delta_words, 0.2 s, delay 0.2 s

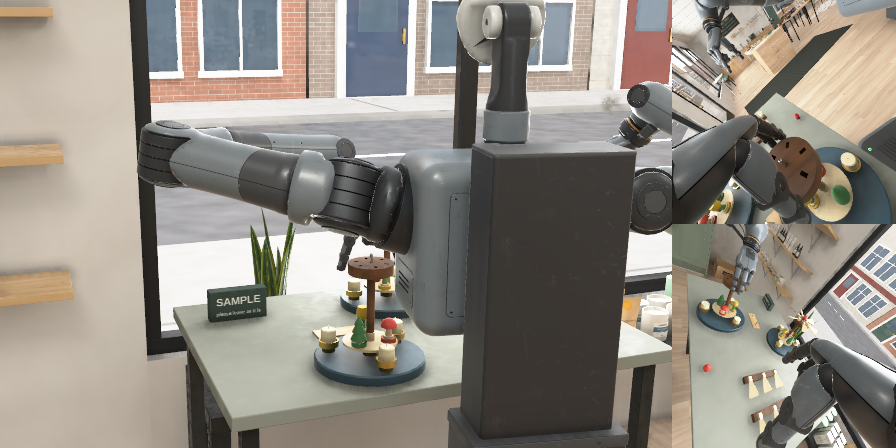R 519 357 1665, -1 100 1, -87 -1 49, 69, tips 16 -11 122, 29 105 124, 6 44 77, -13 40 66. L 69 463 1567, 1 100 -1, -99 1 -17, 96, tips 17 10 123, 29 -103 124, 6 -103 124, -13 -40 66. Base. Camera 670, 0 24 97, 100 -1 0

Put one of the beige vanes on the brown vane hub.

R down 2 away 3 tipaway 0 close 5t500506501i500494501m500500499r500500500 L left 1 up 4 near 1t500500500i500500500m500500500r500499499 B500500500
